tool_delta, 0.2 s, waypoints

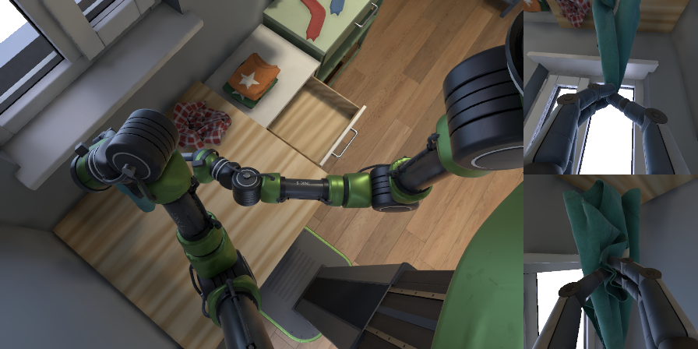R -227 839 250, -92 38 -6, 11 10 -99, 0, tips 0 -6 146, 12 4 147, -12 6 148. L -290 576 215, -44 76 49, -69 7 -72, 0, tips 0 2 140, 12 -2 143, -12 -9 145. Base. Camera 1918, 3 96 28, 100 -3 0

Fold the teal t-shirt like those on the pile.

R491488498496510493500t500529482i500479488m500477488 L498521499498503499500t500487493i500510495m500516493 B500500500
